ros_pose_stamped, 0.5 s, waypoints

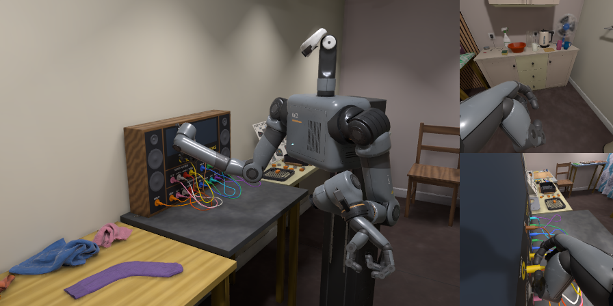R 379 -634 217, 35 -52 -78, -94 -20 -28, 0, tips 14 36 107, 25 56 109, 6 45 64, -14 43 57. L 315 497 212, 50 23 -84, 60 -79 13, 11, tips 18 -27 108, 26 -65 109, 6 -44 75, -13 -40 67. Base. Camera 916 1051 702, -41 -88 -25, -91 42 -1
right_pose: {position: {x: 0.3789, y: -0.6341, z: 0.2171}, orientation: {x: 0.705, y: -0.628, z: 0.318, w: 0.083}}
right_gripper: {position: 0.0000}
right_thumb: {thumb_x: 0.0137, thumb_y: 0.0356, thumb_z: 0.1069}
right_index: {index_x: 0.0247, index_y: 0.0555, index_z: 0.1092}
right_middle: {middle_x: 0.0056, middle_y: 0.0450, middle_z: 0.0637}
right_ring: {ring_x: -0.0136, ring_y: 0.0429, ring_z: 0.0566}
left_pose: {position: {x: 0.3148, y: 0.4969, z: 0.2122}, orientation: {x: -0.902, y: -0.322, z: -0.285, w: 0.028}}
left_gripper: {position: 0.0105}
left_thumb: {thumb_x: 0.0177, thumb_y: -0.0275, thumb_z: 0.1076}
left_index: {index_x: 0.0256, index_y: -0.0648, index_z: 0.1087}
left_middle: {middle_x: 0.0056, middle_y: -0.0442, middle_z: 0.0755}
left_ring: {ring_x: -0.0131, ring_y: -0.0402, ring_z: 0.0669}
base: {forward: 0.0000, left: 0.0000, turn_left: 0.000}

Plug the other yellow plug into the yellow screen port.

right_pose: {position: {x: 0.3903, y: -0.6426, z: 0.2189}, orientation: {x: 0.682, y: -0.650, z: 0.320, w: 0.098}}
right_thumb: {thumb_x: 0.0206, thumb_y: 0.0565, thumb_z: 0.0944}
right_index: {index_x: 0.0227, index_y: 0.0343, index_z: 0.0941}
right_middle: {middle_x: 0.0056, middle_y: 0.0450, middle_z: 0.0638}
right_ring: {ring_x: -0.0134, ring_y: 0.0421, ring_z: 0.0562}
left_pose: {position: {x: 0.3149, y: 0.4973, z: 0.2120}, orientation: {x: -0.902, y: -0.322, z: -0.285, w: 0.028}}
left_gripper: {position: 0.0104}
left_thumb: {thumb_x: 0.0177, thumb_y: -0.0276, thumb_z: 0.1080}
left_index: {index_x: 0.0257, index_y: -0.0648, index_z: 0.1087}
left_middle: {middle_x: 0.0056, middle_y: -0.0442, middle_z: 0.0754}
left_ring: {ring_x: -0.0132, ring_y: -0.0403, ring_z: 0.0674}
